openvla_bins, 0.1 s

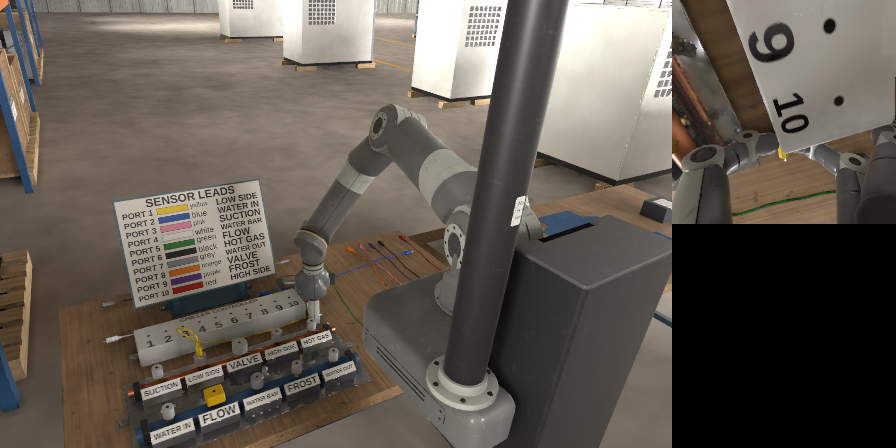R -73 275 1427, -4 86 51, -15 -51 85, 5, tips 0 -18 157, 30 113 166, 0 11 159, -30 111 169. Base. Camera 898, 3 -89 -45

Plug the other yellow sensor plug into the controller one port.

128 127 128 128 128 128 0 128 128 128 128 126 129 128 128 128 128 127 128 128 128 128
